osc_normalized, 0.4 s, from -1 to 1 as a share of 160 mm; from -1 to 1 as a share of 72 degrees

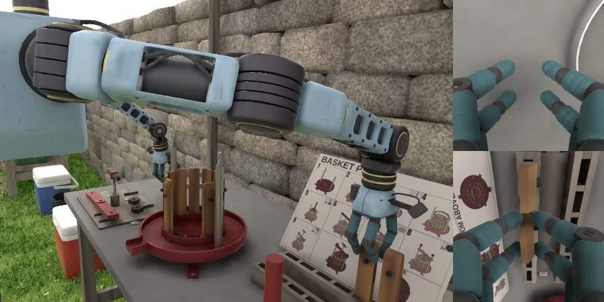R 560 -431 158, 0 0 -100, -100 0 0, 8, tips 19 -13 130, 19 11 131, -19 12 130, -19 -12 131. L 553 471 64, 25 7 -97, 93 25 26, 26, tips 19 21 131, 19 -21 131, -19 -21 131, -19 21 131. Base. Camera -33 -768 493, 56 80 -22, 82 -57 3

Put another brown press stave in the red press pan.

[0.002, 0.001, 0.089, 0.000, 0.000, 0.000, 1.00, 0.000, 0.000, 0.000, 0.000, 0.008, 0.003, 0.000, 0.000, 0.000, 0.000, 0.000, 0.000, 0.000, 0.000, 0.000, 0.000, 0.000, 0.000, 0.54, 0.000, 0.000, 0.000, 0.000, 0.000, 0.000, 0.000, 0.000, 0.000, 0.000, 0.000, 0.000, 0.000, 0.000, 0.000]
